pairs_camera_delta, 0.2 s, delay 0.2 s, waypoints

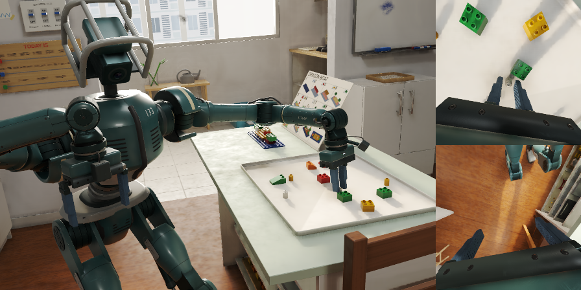R -249 136 859, 7 95 31, 72 -26 65, 110. L 372 127 1242, 14 97 21, -80 23 -56, 25. Base. Camera 558, -7 -95 -31

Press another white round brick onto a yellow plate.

R: position x=+0 y=+0 z=+0 | L: position x=+0 y=+6 z=+2 rotation rx=-0.1 ry=+0.0 rz=-0.2 | base forward=+0 left=+0 turn_left=+0.0
